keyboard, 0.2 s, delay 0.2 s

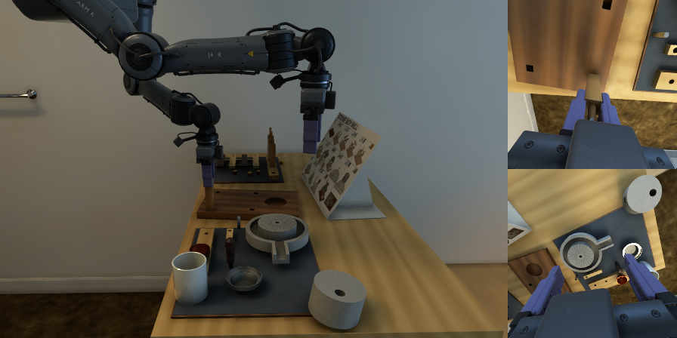R 131 214 824, 0 100 0, -24 0 -97, 94. L -144 411 1101, 0 100 0, -10 0 -99, 23. Base. Camera 528, 0 32 95, 100 1 0

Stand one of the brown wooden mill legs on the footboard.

L> f1 x22
